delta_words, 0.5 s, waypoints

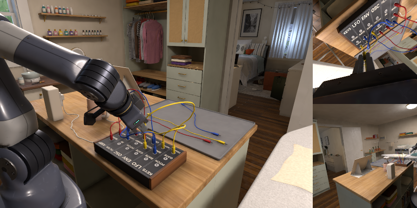R -46 256 512, 33 75 57, -59 -31 74, 11. Base. Camera 470, 0 34 94, 100 1 0

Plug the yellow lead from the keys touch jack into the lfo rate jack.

R right 2 down 107 away 11 tipnear 8 ccw 17 tipright 16 close 11 B500500500
